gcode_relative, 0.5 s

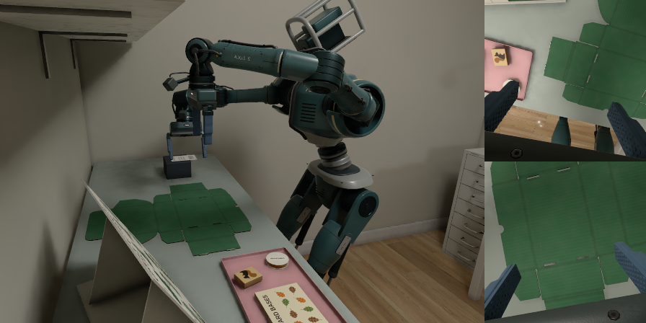R 525 -86 179, 3 39 -92, 100 -4 1, 110. L 552 224 327, 1 0 -100, -1 -100 0, 104. Base. Camera 769 1066 532, -35 -89 -30, -93 36 2

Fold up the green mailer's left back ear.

T1 G91 G1 X37.4 Y20.6 Z-34.9 A0.0 B0.2 C-0.3 S90.0
T2 G91 G1 X22.6 Y-8.7 Z-118.0 A0.1 B-1.5 C-0.9 S37.2
